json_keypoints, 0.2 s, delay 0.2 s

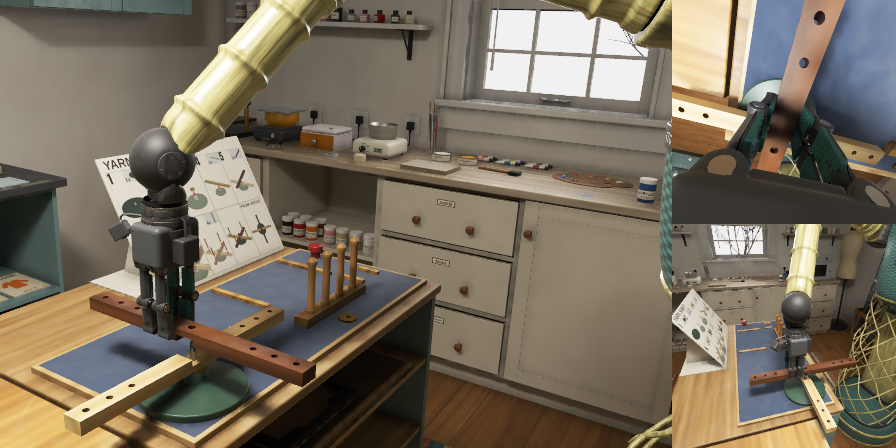R 827 90 117, -1 0 -100, -28 -96 0, 30. Base. Camera 376 867 525, 25 -93 -28, -96 -27 4
{"arm": {"points": [827.8, 90.0, 236.9, 834.2, 113.9, 116.8, 820.2, 66.4, 116.9]}, "base": [0.0, 0.0, 0.000]}

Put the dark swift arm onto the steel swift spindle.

{"arm": {"points": [827.7, 89.9, 227.9, 832.5, 108.9, 107.9, 821.5, 71.5, 107.9]}}
